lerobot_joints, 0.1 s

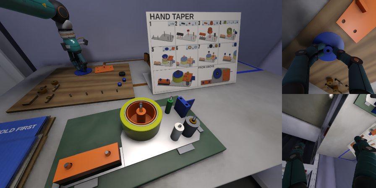R joints 96 86 -67 141 92 -91 8, 344 -250 275, 32 -12 -94, 35 94 0, 126, tips 0 -75 146, 12 74 147, -12 74 147. L joints 54 75 -61 61 -86 73 -98, 466 558 30, 1 -1 -100, -9 -100 1, 19, tips 0 18 146, 12 -17 147, -12 -18 147. Torso joints 488. Base. Head 28 40. Camera 183 40 255, 68 36 -64, 47 -88 0
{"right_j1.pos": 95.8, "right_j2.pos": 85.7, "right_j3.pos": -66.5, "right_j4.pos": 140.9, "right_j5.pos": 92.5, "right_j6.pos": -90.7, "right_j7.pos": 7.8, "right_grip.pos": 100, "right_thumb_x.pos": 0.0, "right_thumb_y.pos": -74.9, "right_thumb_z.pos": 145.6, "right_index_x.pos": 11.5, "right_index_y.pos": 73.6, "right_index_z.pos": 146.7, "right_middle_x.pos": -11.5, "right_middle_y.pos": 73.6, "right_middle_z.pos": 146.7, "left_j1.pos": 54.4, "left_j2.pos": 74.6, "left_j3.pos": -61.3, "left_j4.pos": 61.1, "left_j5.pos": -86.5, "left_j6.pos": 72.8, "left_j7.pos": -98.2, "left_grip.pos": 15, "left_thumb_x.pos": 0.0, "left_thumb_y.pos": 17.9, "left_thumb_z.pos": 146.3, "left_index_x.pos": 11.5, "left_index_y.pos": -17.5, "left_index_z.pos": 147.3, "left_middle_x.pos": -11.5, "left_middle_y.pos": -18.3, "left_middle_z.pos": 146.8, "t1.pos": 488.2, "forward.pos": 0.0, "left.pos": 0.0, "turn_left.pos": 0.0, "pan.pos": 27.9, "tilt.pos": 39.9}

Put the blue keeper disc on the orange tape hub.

{"right_j1.pos": 95.8, "right_j2.pos": 85.7, "right_j3.pos": -66.5, "right_j4.pos": 140.9, "right_j5.pos": 92.5, "right_j6.pos": -90.7, "right_j7.pos": 7.8, "right_grip.pos": 100, "right_thumb_x.pos": 0.0, "right_thumb_y.pos": -74.9, "right_thumb_z.pos": 145.6, "right_index_x.pos": 11.5, "right_index_y.pos": 73.6, "right_index_z.pos": 146.8, "right_middle_x.pos": -11.5, "right_middle_y.pos": 73.6, "right_middle_z.pos": 146.8, "left_j1.pos": 54.4, "left_j2.pos": 74.7, "left_j3.pos": -61.3, "left_j4.pos": 61.0, "left_j5.pos": -86.5, "left_j6.pos": 72.8, "left_j7.pos": -98.2, "left_grip.pos": 3, "left_thumb_x.pos": 0.0, "left_thumb_y.pos": 12.9, "left_thumb_z.pos": 144.3, "left_index_x.pos": 11.5, "left_index_y.pos": -13.5, "left_index_z.pos": 145.3, "left_middle_x.pos": -11.5, "left_middle_y.pos": -15.3, "left_middle_z.pos": 145.8, "t1.pos": 488.2, "forward.pos": -0.1, "left.pos": 0.0, "turn_left.pos": 0.0, "pan.pos": 27.9, "tilt.pos": 39.9}
